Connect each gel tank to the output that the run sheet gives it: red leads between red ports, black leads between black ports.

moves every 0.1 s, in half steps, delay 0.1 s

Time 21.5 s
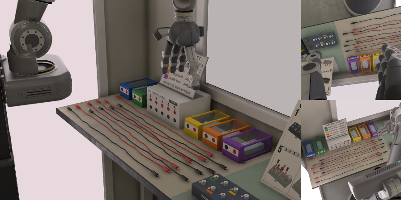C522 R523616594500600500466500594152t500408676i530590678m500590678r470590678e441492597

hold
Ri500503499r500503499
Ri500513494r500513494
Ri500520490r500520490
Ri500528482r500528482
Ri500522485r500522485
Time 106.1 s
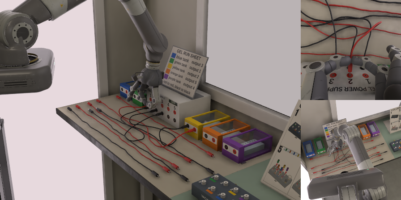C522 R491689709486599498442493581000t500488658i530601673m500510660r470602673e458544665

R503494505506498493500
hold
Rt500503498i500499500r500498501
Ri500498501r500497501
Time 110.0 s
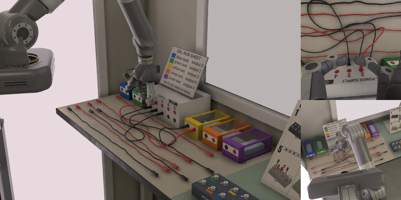C522 R490679694500600504458496591015t500480658i530624657m500518660r470625657e450526658

R509488366488564499500
R517492368489564502500
R524498370489564504500
R533502368489564504500
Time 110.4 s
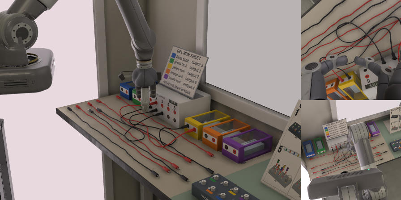C522 R491676668501600498500502600015t500480658i530624657m500518660r470625657e448519652

R542508372489564504500e532520479
R551512379490564506500e542532479
R562520383492564506500
R573528392492562506500
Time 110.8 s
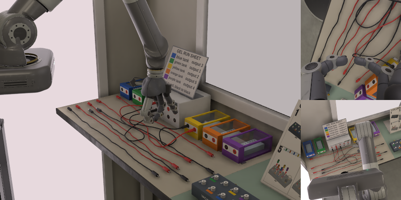C522 R500678636494599491553511584015t500480658i530624657m500518660r470625657e456523645

R582538413495550505500
R585544438495536503500
R568538465498518501500
R548528489500506500500
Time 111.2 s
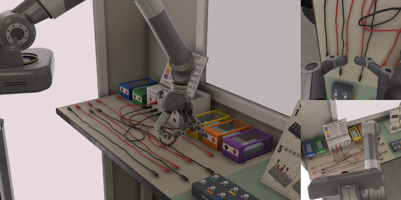C522 R518686617486599490581517557015t500480658i530624657m500518660r470625657e469539639

R525514500
hold
hold
hold
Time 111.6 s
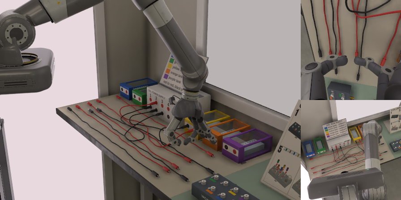C522 R524689615485598491582518554015t500480658i530624657m500518660r470625657e473545637

hold
hold
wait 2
R501514502
R503528503
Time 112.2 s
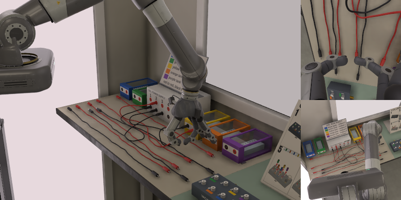C522 R524689615486599491582517554015t500480658i530624657m500518660r470625657e473545637

R504538501
R502538500
R500534500
R498526500
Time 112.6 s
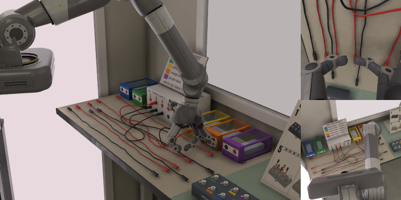C522 R525697616485598491582518554015t500480658i530624657m500518660r470625657e475551637

R487514493
R475504484e496490501
R466500478
R465500475
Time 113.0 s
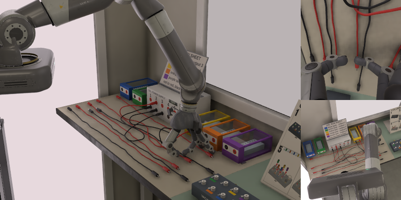C522 R522701614486599491582517554015t500480658i530625657m500518660r470625657e476552637

R467500476
R472500481
R484498490
hold
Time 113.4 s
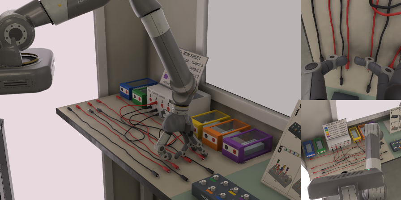C522 R515701609486599491582517555015t500480658i530625657m500518660r470625657e475549634

hold
hold
hold
R500492500500506500500
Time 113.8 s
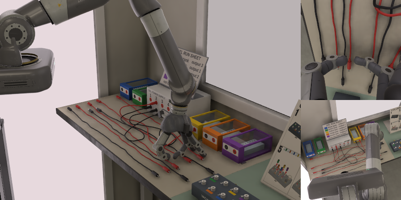C522 R514700609486599491582517554015t500480658i530625657m500518660r470625657e475548634

R500484500500516500500
R502476500500530498500
R502470500500542498500
R506462501501556496500
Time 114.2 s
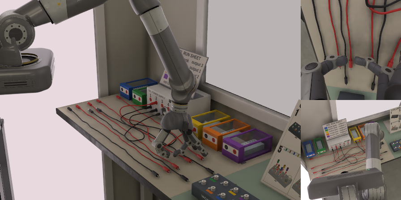C522 R514697609485599493588517544015t500480658i530625657m500518660r470625657e474546634

R508456502501566496500
R510450502501572496500
R511446505501574496500
R517442508499574496500e477470521
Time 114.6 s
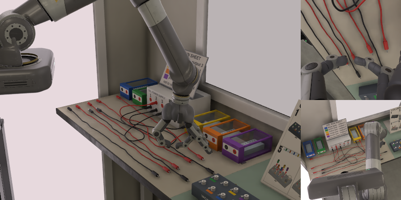C522 R516688609487599500599513497015t500480658i530625657m500518660r470625657e471540635

R520442509499574496500e477474529
R523444514499574496500e476478531
R525446514497574495500e478484534
R529454515497574497500e479494538
